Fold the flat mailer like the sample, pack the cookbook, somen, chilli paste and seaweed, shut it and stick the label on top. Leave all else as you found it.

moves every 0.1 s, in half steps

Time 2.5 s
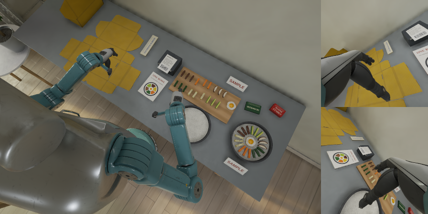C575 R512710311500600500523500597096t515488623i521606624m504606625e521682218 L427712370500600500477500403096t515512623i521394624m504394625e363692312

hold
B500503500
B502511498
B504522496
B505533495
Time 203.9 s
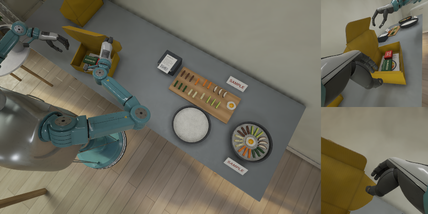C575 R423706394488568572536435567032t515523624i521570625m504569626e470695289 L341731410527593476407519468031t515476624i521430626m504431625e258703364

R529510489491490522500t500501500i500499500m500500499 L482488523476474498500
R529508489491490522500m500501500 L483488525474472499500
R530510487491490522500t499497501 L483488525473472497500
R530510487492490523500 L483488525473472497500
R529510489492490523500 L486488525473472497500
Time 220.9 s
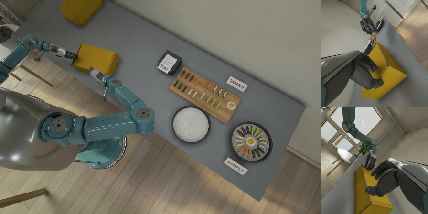C575 R400731361462585537436447556035t515522624i521572626m504572625e478674282 L351741400530594518407525525035t515478624i521428626m504428625e261714356

R542496506482526493500 L484476505495480504500
R542498506482528493500 L476484505492472503500
R542498506484528492500 L475488506490468503500
R543496508484528492500 L475488506490466503500
R544496509482528493500 L475488506491464504500
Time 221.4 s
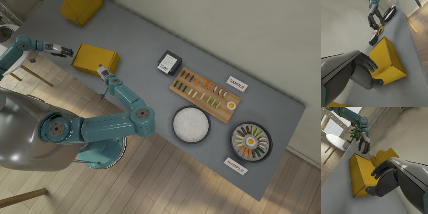C575 R412730362476592531450461577035t515522624i521572626m504572625e479666280 L345737401523596518403523497035t515478624i521428626m504428625e255712354

R543498508482528493500e501466504 L472488506491464504500
R543498508482528493500 L472488506491466504500
R543498508484528492500 L475486506488466504500
R543498508484528492500e500486500 L475488506489466506500
R543498508482528493500e500494500 L473488507491466504500
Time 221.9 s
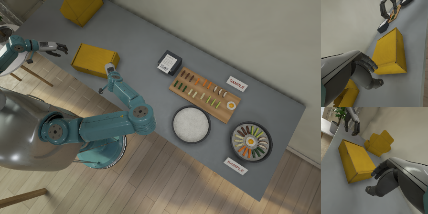C575 R424730364489597521470477592035t515522624i521572626m504572625e479659281 L337734403513598514408518465035t515478624i521428626m504428625e251711351

R543496508482528493500e500500500 L472488506491466504500
R543496508484526492500e500498503 L473488507490466503500
R543498508484526492500e499494508 L475488506488466504500
R539498509485524494500e496494515 L475488506489464506500
R533498508488520494500 L473488507489464506500
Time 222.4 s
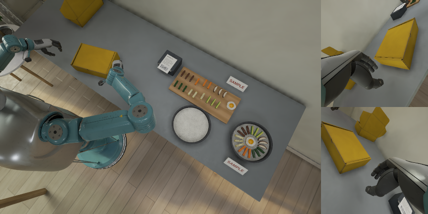C575 R435729366498600508491492599035t515522624i521572626m504572625e479658282 L330731404506599508423510437035t515478624i521428626m504428625e250711351

R521500505492514496500 L475488506491470504500
R508500501 L481490504492476503500
L487494502497484502500
hold
hold
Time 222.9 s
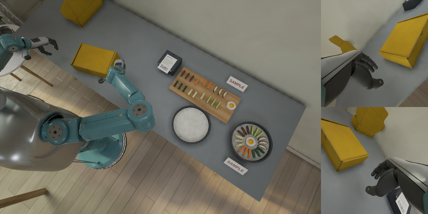C575 R437729366500600505495495600035t515522624i521572626m504572625e479657283 L326729405504600504434506425035t515478624i521428626m504428625e250711351

hold
R523496501509508498500t500501500i500497499
R550492500516514495500t501507499i500494499m500498500
R570490498524520492500t500502500i500498500
R578490497528522491500t500504500i500497500
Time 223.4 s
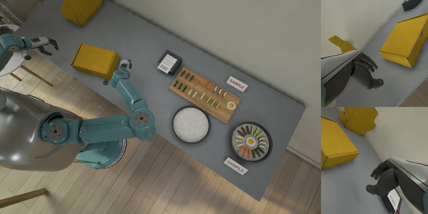C575 R448728366505598518506482598029t515525624i521568625m504570625e480660276 L326729405503600505434506425035t515478624i521428626m504428625e250711351

R580490498530524493500t501511498i500493498m500496499
R582490499530524493500t500499500i500501500m500499500
R583490501531524492500
R583490501531526492500
R582490499531526492500
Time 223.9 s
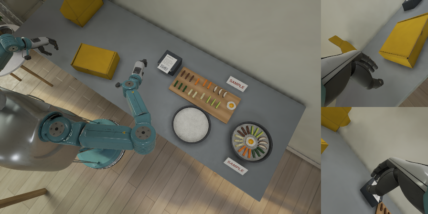C575 R470724367518589542525455586028t515525624i521569625m504569625e480665263 L326729405503600505434506425035t515478624i521428626m504428625e250711351

R582490499530524490500
R583490501530524490500
R578490502530524493500
R564492502525520494500
R548494501518516494500
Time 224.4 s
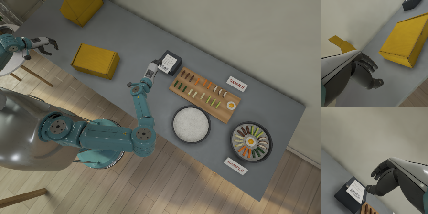C575 R490722368533575557536434566029t515525624i521569625m504569625e479667262 L326729405503600505434506425035t515478624i521428626m504428625e250711351

R526496501510508497500
R510498500e502492506
Re501494504
hold
hold
